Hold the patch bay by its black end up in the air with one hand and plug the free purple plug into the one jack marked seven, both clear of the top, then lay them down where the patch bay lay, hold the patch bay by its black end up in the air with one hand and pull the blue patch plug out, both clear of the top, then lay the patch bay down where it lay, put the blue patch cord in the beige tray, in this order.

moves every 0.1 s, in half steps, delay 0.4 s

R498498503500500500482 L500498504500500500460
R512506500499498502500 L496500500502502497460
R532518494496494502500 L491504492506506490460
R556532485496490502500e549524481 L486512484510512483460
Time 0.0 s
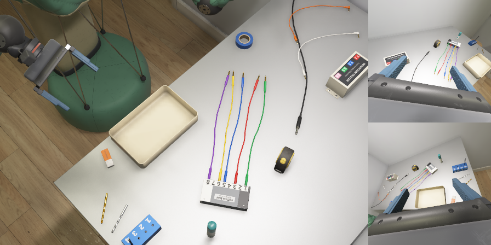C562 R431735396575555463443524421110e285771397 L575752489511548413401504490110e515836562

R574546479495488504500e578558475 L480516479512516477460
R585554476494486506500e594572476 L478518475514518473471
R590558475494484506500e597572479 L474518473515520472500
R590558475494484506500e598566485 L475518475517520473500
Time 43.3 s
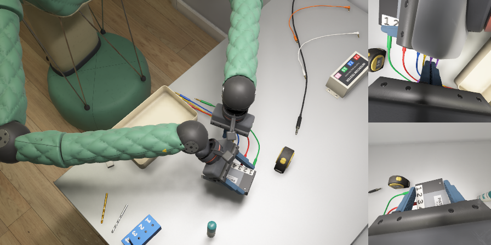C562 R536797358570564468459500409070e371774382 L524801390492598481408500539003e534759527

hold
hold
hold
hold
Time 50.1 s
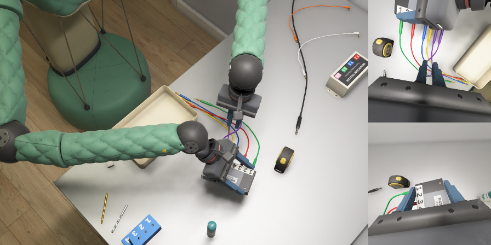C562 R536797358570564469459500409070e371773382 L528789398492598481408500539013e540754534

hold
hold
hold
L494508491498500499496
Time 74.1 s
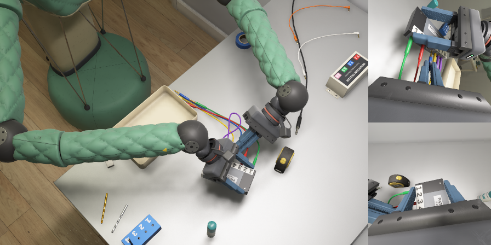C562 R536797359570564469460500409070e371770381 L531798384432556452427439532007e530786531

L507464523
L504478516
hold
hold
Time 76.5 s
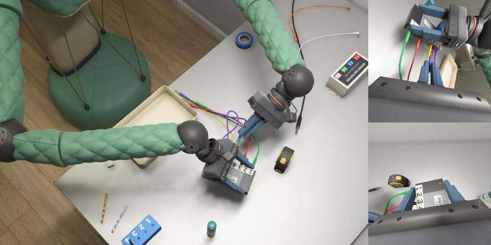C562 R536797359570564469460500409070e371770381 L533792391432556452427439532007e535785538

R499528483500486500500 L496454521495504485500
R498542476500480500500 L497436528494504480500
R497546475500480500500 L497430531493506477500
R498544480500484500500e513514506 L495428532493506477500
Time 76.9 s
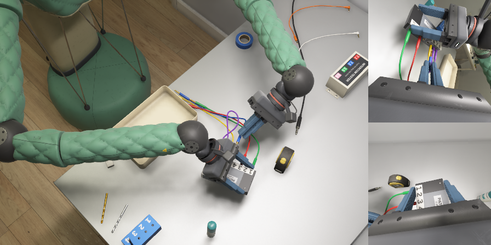C562 R536797359570564469460500408070e371770381 L533792391432556452427439532007e535785538

R498540487500490500500 L496428533493506477500
R499534497 L496428533493508477500
R498532503499498502500 L496426533494508475500e515452507
R498522503 L495428532494506475500e514454511
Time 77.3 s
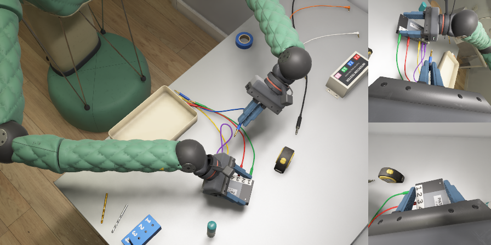C562 R536807353574564479472500404070e369772382 L533780396440563451420453537007e540780543

R499514502500500500522 L496426533492506474500e514454508
R499504502 L497428531493506477500e510458506
R498494503 L496428530493506477500e510454503
R492472505 L496430530493506477500
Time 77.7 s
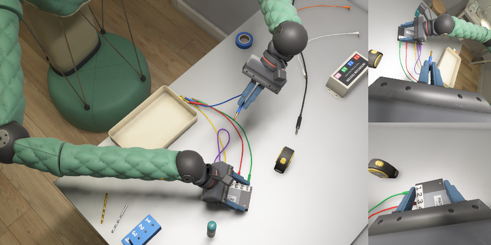C562 R536816352574564481476499403070e369774382 L532765403449571451415469543007e545771548

R484450507 L497430531493506477500
R470422515 L498438527495506481500
R459410524 L496452521497504486500
R450404535 L497472512498502492500
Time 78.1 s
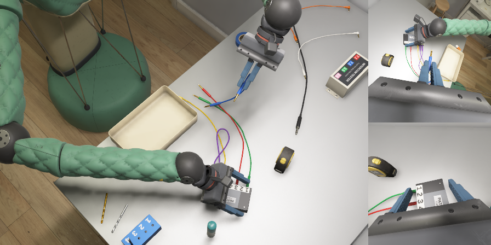C562 R536816352574564481476500403092e369775382 L531751409460576449413487548007e549761552

R445410541
R435412542 L501498503
R427418535500502500500
R416428519500506500500
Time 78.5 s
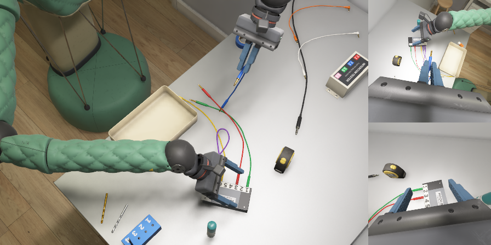C562 R529801355574564481475499403092e363770380 L531740413468579447414500551007e551753555

R406438501500510500500
R399452481502512501500e426474502
R398464468502514501500
R397474461500514500500
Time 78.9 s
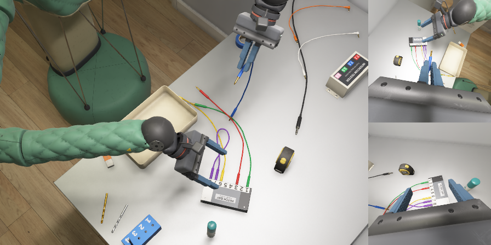C562 R515784362574564480474499403092e350763379 L531740413469579447414500551007e551752556

R398482457499516502500
R396482451499516502500
R396480451500516500500
R398482452500516500500
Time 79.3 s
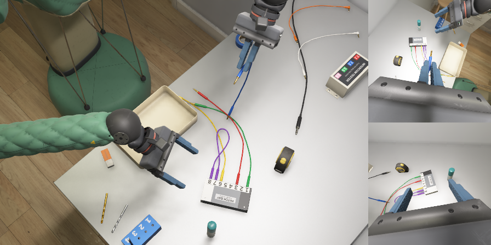C562 R494774358572564473465500406092e331757379 L531740413469579447414500551007e551752556

R396484451500518500500
R396484451500518500500
R396482451500516500500
R403482455500516500500
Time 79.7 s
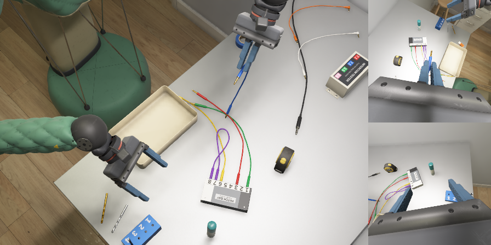C562 R472771347568564465455499411092e312754383 L531740413469579447414500551007e551752556

R409484457500516500500
R431486467500512500500
R451490477499508502500
R473492491
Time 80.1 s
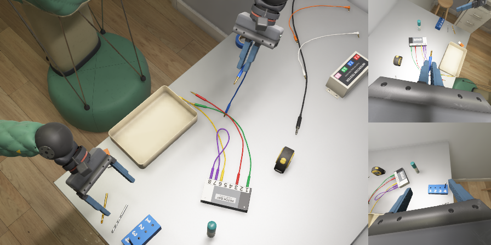C562 R450769336564564457444500417092e295750389 L531740413469579447414500551007e551752556

hold
R499496502500500500500
hold
hold
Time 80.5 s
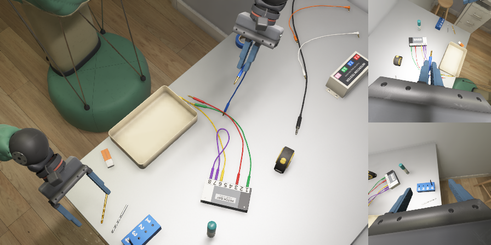C562 R437767330560564452438499422092e285748394 L531740413469579447414500551007e551752556

hold
R500496504
hold
hold
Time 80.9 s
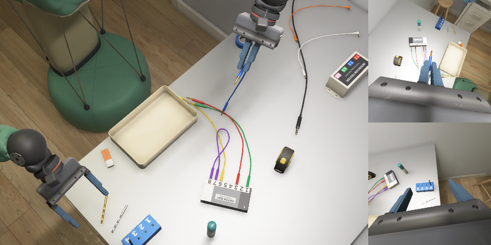C562 R436767329560564452437499422092e284747395 L531740413469579447414500551007e551752556

hold
hold
hold
hold
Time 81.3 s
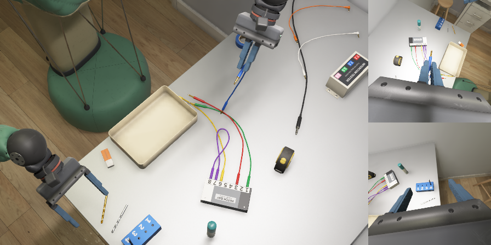C562 R436767329560564452438499422092e284747395 L531740413469579447414500551007e551752556

hold
hold
hold
hold
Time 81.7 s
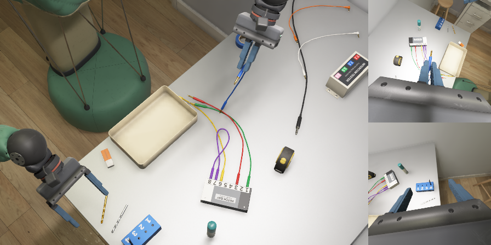C562 R436767329560564452438499422092e284747395 L531740413469579447414500551007e551752556

hold
hold
hold
hold
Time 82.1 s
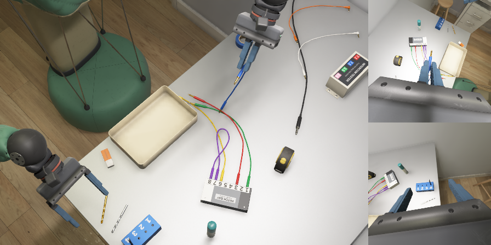C562 R436767329560564452438499422092e284747395 L531740413469579447414500551007e551752556

hold
hold
hold
hold
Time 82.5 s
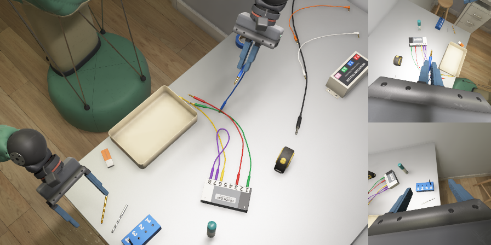C562 R436767329560564452438499422092e284747395 L531740413469579447414500551007e551752556

hold
hold
hold
hold
